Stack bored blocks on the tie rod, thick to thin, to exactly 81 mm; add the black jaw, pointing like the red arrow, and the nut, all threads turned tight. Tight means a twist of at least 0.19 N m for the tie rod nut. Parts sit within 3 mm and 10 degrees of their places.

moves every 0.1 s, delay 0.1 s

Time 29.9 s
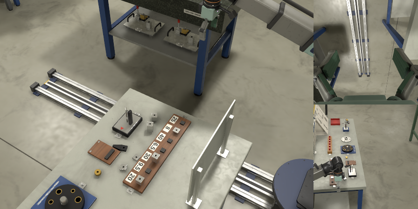C547 R548695531500600500446500416096e570647523

hold
B503500500
B510500500
B520500500
B530501500
B539501500
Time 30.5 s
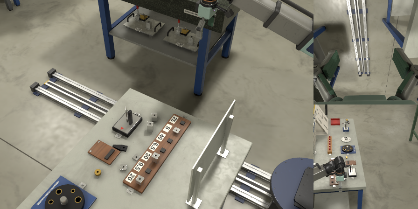C547 R542695535500600500446500416096e564647527

B548501500
B556501500
B562501501
B566502501
B569502500
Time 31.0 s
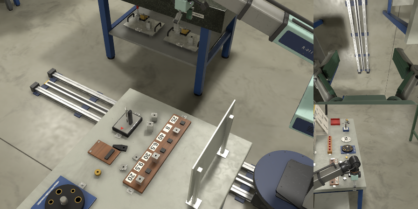C547 R517695550500600500447500415096e539647542

B572501500
B572501500
B571502501
B568502501
B565501500
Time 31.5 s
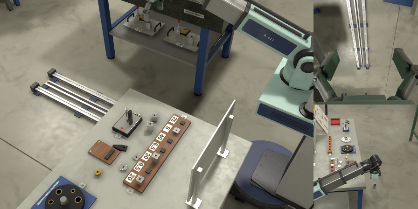C547 R485695569500600500447500415096e507647561

B560500500
B553501500
B545501500
B536501500
B527501500
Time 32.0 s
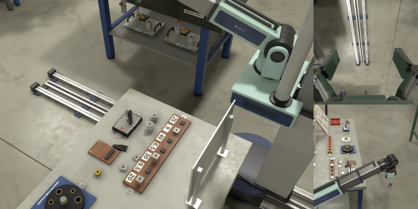C547 R463695583500600500447500415096e485647574

B517500500
hold
hold
hold
hold
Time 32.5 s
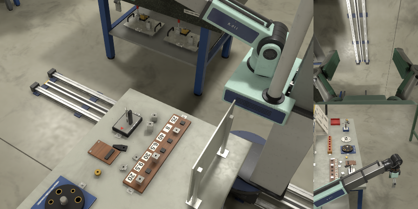C547 R460695584500600500447500415096e481647577

hold
hold
R502501490500495500460
R504501478500490500460
R508503460500482500460
R511503447500476500500
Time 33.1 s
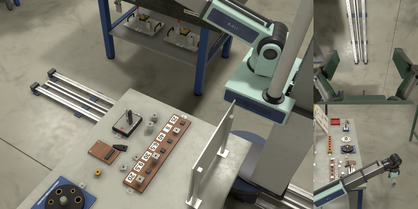C547 R460696580500600500453500412092e483648571

R513505438500471500460
R514506433500469500479
R514507432500468500500
R514507432499468500500
R514507432499468500500
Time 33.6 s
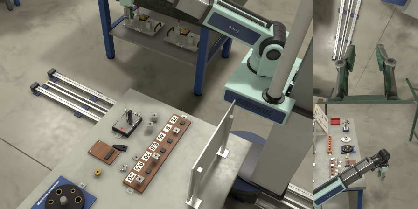C547 R466698554500600501493501400040e490651547

R514507432499468500500
R514508431500469500500
R514509431500469500500
R514510432499469500500
R514511433499468500500
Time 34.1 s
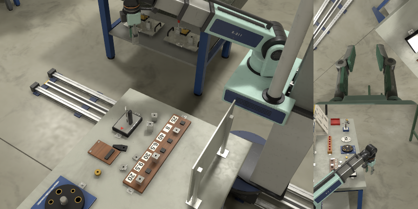C547 R472701525500600501539501408040e496654523

R514511433499468500500
R514512432500469500500
R514514432500469499500
R514515433499469499500
R513517434499469499500
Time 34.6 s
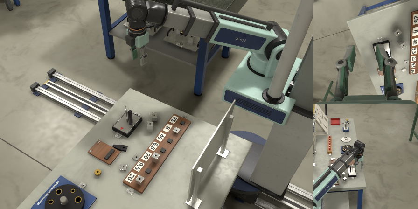C547 R479706496500600501576501435040e502659499

R513519434499469500500
R513523435499470500500
R513527437499471500500
R512533443499474500500
R510541452499478500500
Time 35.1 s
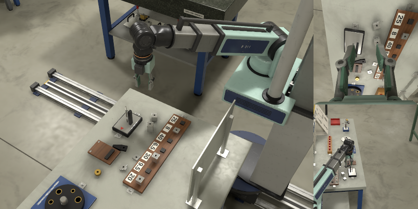C547 R485716469500600500597500474040e507667476

R506550468499485500500
R503554484
R501549495
R501539499
R500523500500500500500
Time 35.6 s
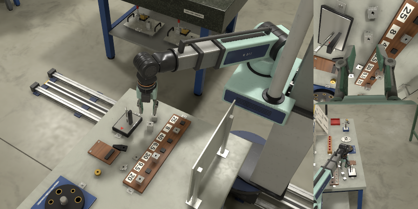C547 R487736458500600500600500491040e509684470

R500511500
hold
hold
hold
R502507497
R505515495
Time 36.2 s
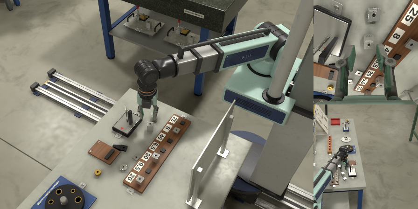C547 R487740458500600500600500491040e509687470

R505524494
R504528495
R502526497
R501521499
R501512500
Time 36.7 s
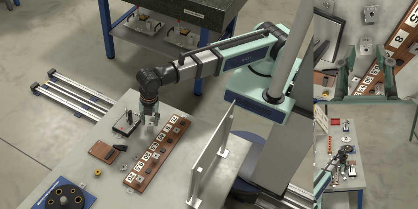C547 R489750456500600500600500491040e510696468

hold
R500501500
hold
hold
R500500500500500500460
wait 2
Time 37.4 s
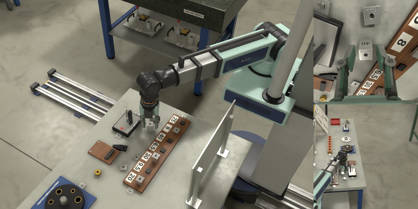C547 R489752456500600500600500491037e510697468

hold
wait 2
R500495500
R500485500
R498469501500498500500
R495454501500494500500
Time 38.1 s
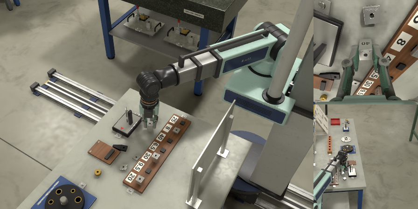C547 R489750456500600500600500491023e510693468

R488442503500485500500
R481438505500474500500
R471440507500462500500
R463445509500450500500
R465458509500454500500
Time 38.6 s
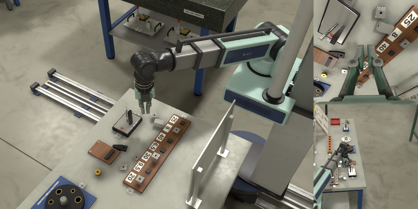C547 R482726458500600500597500524000e502673470

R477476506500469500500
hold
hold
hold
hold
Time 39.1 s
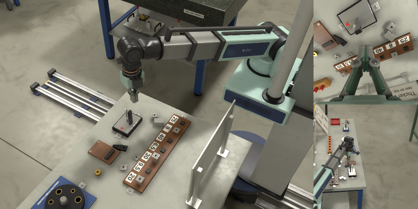C547 R474718460500600500583500555000e496667470

R500500500500500500540
hold
hold
hold
hold
hold
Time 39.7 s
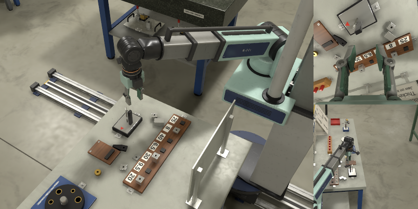C547 R474718460500600500583500555040e496667470

R501499500500502500500
R504498500500508500500
R509500501500519501500
R516508502500537502500
R523518503499552503500
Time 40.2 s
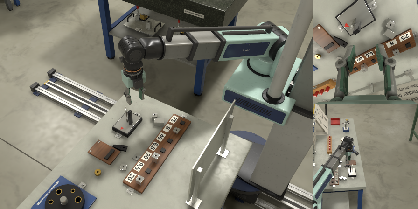C547 R477718460499600500592501539040e499668471

R528525504499563503500
R530529505498567503500
R530531505497569503500
R530532504497570503500
R531534504496570503500
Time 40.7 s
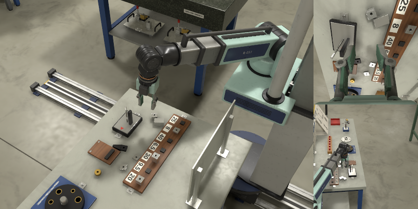C547 R489730462494600500584505447040e514678473

R531536504495569503500
R530538504495568503500
R527539504495561503500
R520537502496546502500
R512529502497529502500
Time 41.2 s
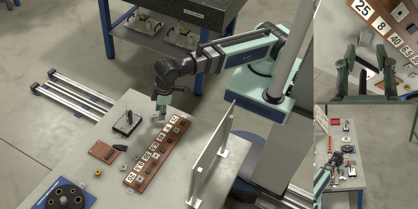C547 R501746464490600501508501400040e528692476

R506517501
hold
hold
hold
R499504499
R499509499
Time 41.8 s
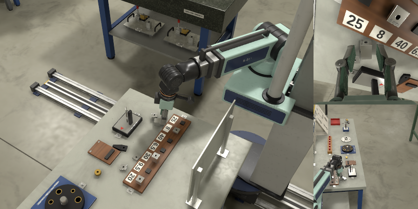C547 R502750464489599500496500400040e530696476

R499512499
R499512499
hold
R500504500500500500460
hold
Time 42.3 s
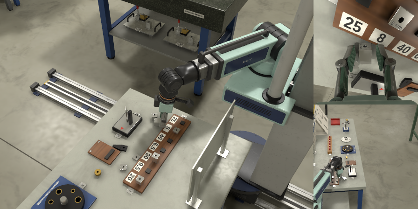C547 R502754464489599500496500400040e529699476

hold
hold
hold
hold
R500498500
R500490500
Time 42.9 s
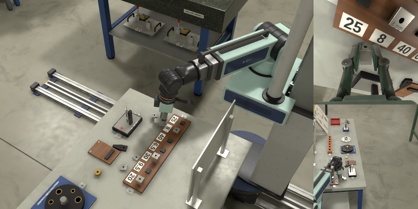C547 R502755464489599500496500400024e529699476

R499479500501498501500
R494465499506487505500
R487456499513473510500
R481455498521459515500
R477459498527452516500
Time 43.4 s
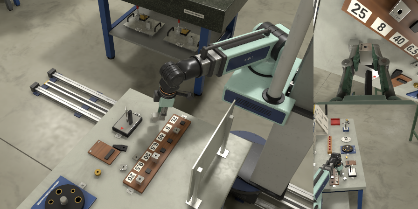C547 R498741464479597508521512403024e531689472

R475465497533449516500
R474469497538449514500
R474472498542450511500
R475474498546453509500
R475476497549456506500
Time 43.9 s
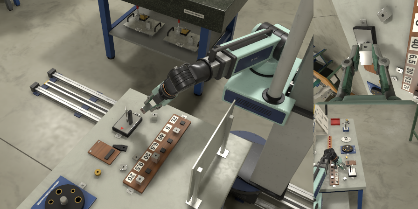C547 R488728463447579529569561460024e537686461

R475477496552459505500
R475478497555463502500
R476479497557467501500
R476482497560472499500
R476484496561476498500
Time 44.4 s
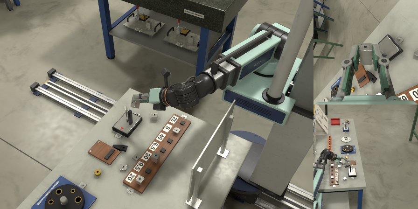C547 R477719461423545545564558551024e539695453

R477487496559482497500
R480491497555487496500
R485499497542492497500
R491506498527496498500
R496507499513498500500
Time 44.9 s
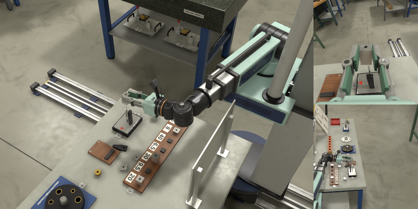C547 R469716460415513551551504586024e536708448

R499505500505499500500
hold
hold
hold
R499506502
R499512503
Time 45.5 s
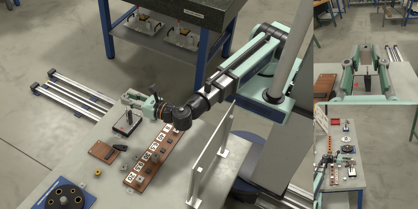C547 R469718460414511550551500586024e536710448

R499516503
R500515501
R500513500
R500512500
hold
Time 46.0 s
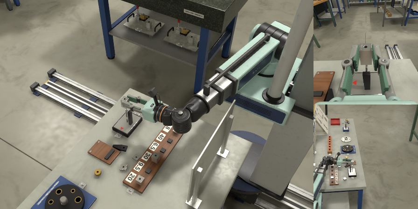C547 R469724460414511550551500586024e535716449

hold
hold
R500500500
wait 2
R500509500
R500519500
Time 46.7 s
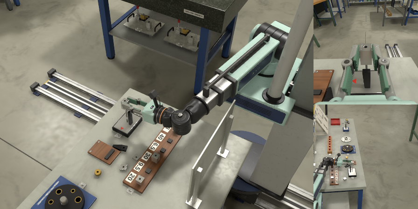C547 R469726460414511550551500586024e535717449

R500532500
R500540500
R500544500
R500542500
R500533500
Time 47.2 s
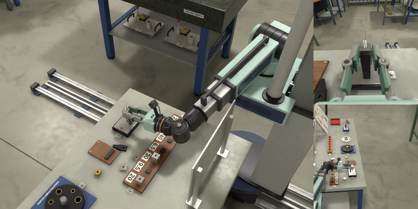C547 R469742460414510550551500586024e535730448

R501523500
R501513500
hold
hold
hold
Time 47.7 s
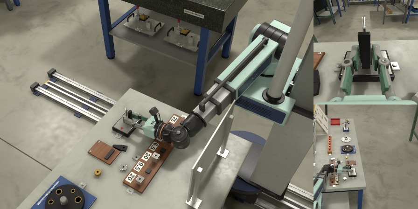C547 R469747460414510550551500586024e535735448

R500501500500500499516
hold
hold
hold
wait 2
R500495500
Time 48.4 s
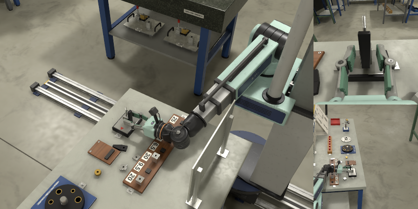C547 R469748460414511550551500586040e535735448

R500486500
R500471500
R500455500
R501448501500500499500
R502450502499500497500
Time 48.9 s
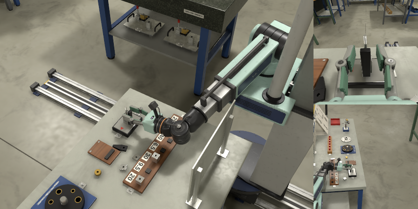C547 R469735460414511550551500586040e535724449

R505461503498500491500
R509474504497499483500
R512486506495498476500
R515495508494497472500
R516502508493496470500
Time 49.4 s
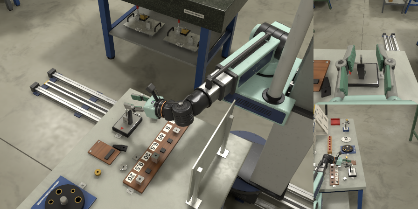C547 R472724462420535548548492587040e536704452

R517506508493495470500
R517509507492493469500
R517511508491493469500
R518513507491492470500
R518515507490492470500
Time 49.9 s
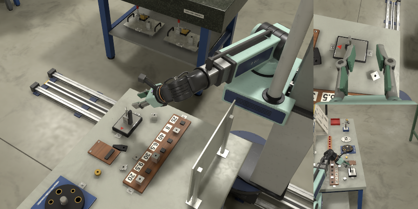C547 R480728466440572535534483592040e533690461

R518516507490491471500
R518517507489490471500
R518520507488490471500
R519523507487490471500
R518527507487490472500
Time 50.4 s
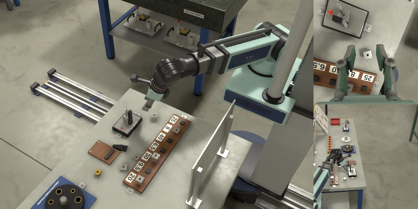C547 R487736469472595516513487598040e524686472

R517531507487490474500
R514534506489491479500
R510533504492494486500
R505526502495497493500
R502514500498499497500
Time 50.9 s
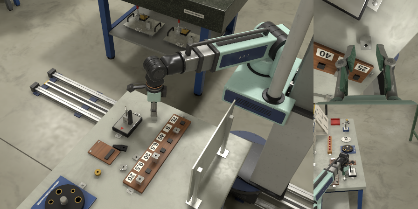C547 R493749471499600500500500600040e516694481

hold
R500501500
hold
hold
R500506500
R500513500
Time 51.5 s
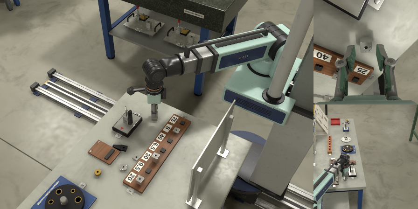C547 R493751471500600500500500600040e516695481

R500517500
R500517500
hold
R500505500
hold
